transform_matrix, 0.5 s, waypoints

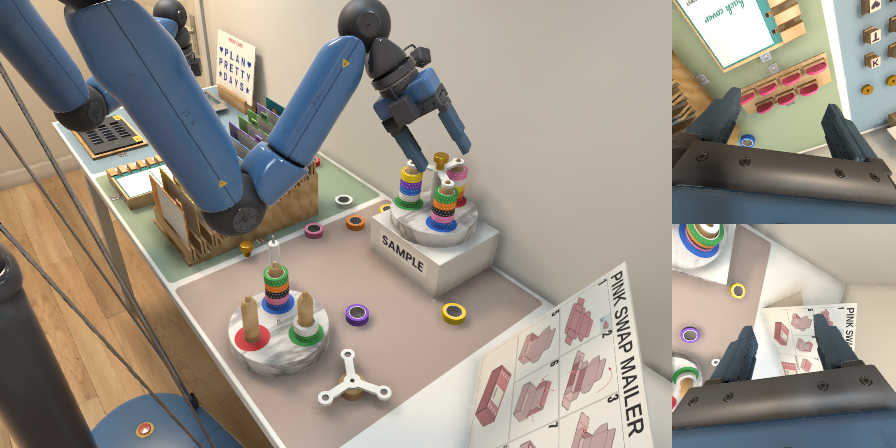R 457 -441 1202, 24 -55 -80, 27 -76 60, 66. L 512 331 1049, 9 3 -100, 70 71 8, 94. Base. Camera -184 -784 1573, 61 53 -58, 66 -75 1
right matrix: 0.935 0.266 0.235 0.457 0.353 -0.758 -0.548 -0.441 0.033 0.596 -0.803 1.202; gripper: 0.066
left matrix: -0.706 0.703 0.086 0.512 0.707 0.707 0.026 0.331 -0.043 0.079 -0.996 1.049; gripper: 0.094
base: 0.000 0.000 0.000

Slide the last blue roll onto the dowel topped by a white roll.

right matrix: 0.935 0.265 0.235 0.457 0.353 -0.758 -0.549 -0.441 0.032 0.596 -0.802 1.202
left matrix: -0.706 0.703 0.086 0.512 0.707 0.707 0.025 0.331 -0.043 0.078 -0.996 1.049
base: 0.043 0.129 0.043
